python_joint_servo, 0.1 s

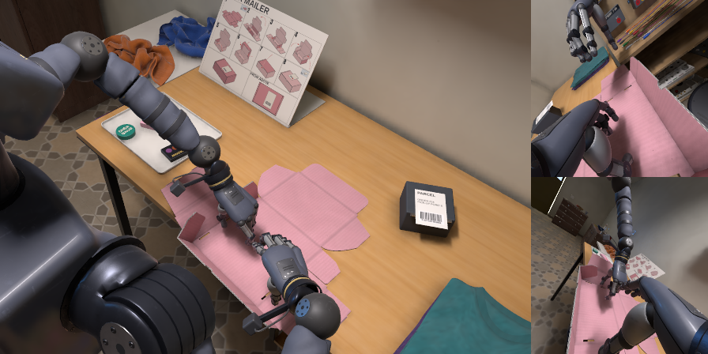R joints -21 31 9 129 76 -60 -47, 371 -184 922, 24 35 -91, 52 74 42, 96, tips 16 -12 123, 21 106 124, 4 107 125, -13 107 122, -28 104 102. L joints 88 13 -132 84 -33 20 108, 465 -34 827, 0 -2 -100, 11 99 -2, 41, tips 15 -8 117, 15 -85 119, 6 -44 75, -10 -40 66, -21 -39 59. Torso joints 750. Base. Camera -72 -449 1752, 58 37 -73, 57 -82 4
right.servo_j([-0.375, 0.539, 0.158, 2.260, 1.327, -1.047, -0.819])
right.gripper.move(0.096)
right.move_thumb(0.016, -0.012, 0.123)
right.move_index(0.021, 0.106, 0.124)
right.move_middle(0.004, 0.107, 0.125)
right.move_ring(-0.013, 0.107, 0.122)
right.move_little(-0.028, 0.104, 0.102)
left.servo_j([1.540, 0.219, -2.306, 1.458, -0.580, 0.343, 1.879])
left.gripper.move(0.041)
left.move_thumb(0.015, -0.008, 0.117)
left.move_index(0.015, -0.085, 0.119)
left.move_middle(0.006, -0.044, 0.075)
left.move_ring(-0.010, -0.040, 0.066)
left.move_little(-0.021, -0.039, 0.059)
torso.move(0.750)
base.move(0.000, 0.000, 0.000)

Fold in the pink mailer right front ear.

right.servo_j([-0.375, 0.539, 0.158, 2.259, 1.327, -1.046, -0.821])
right.move_thumb(0.016, -0.011, 0.123)
left.servo_j([1.544, 0.218, -2.312, 1.469, -0.580, 0.334, 1.883])
left.move_ring(-0.010, -0.040, 0.067)
